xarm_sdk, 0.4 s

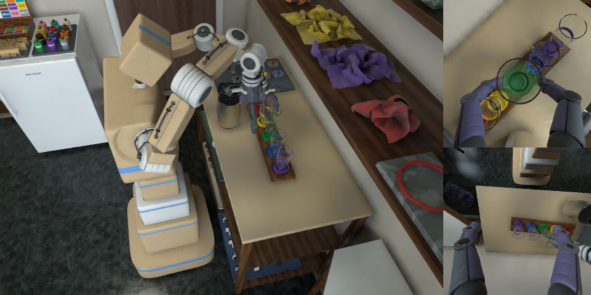R 368 -182 433, 0 0 -100, 0 100 0, 126, tips 0 -74 146, 0 74 147. L 582 31 192, 36 -38 -85, -73 -69 0, 59, tips 0 41 146, 0 -34 146. Base. Camera 71 -921 1205, 17 61 -77, 97 -25 2
right.set_servo_cartesian([367.9, -181.9, 432.7, -180.0, -0.1, -180.0])
right.set_gripper_position(850)
right.move_thumb(0.0, -74.4, 146.1)
right.move_index(0.0, 73.7, 146.7)
left.set_servo_cartesian([582.3, 31.5, 191.7, 180.0, -31.3, -46.5])
left.set_gripper_position(396)
left.move_thumb(0.0, 41.3, 145.7)
left.move_index(0.0, -34.0, 145.9)
base.move(0.0, 0.0, 0.0)

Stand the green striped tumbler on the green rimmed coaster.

right.set_servo_cartesian([367.5, -181.4, 432.8, -180.0, -0.1, -180.0])
right.move_index(0.0, 73.6, 146.8)
left.set_servo_cartesian([582.4, 34.2, 166.2, 180.0, -31.6, -46.3])
left.set_gripper_position(299)
left.move_thumb(0.0, 23.5, 143.0)
left.move_index(0.0, -8.0, 138.9)
base.move(0.1, -0.1, 0.0)
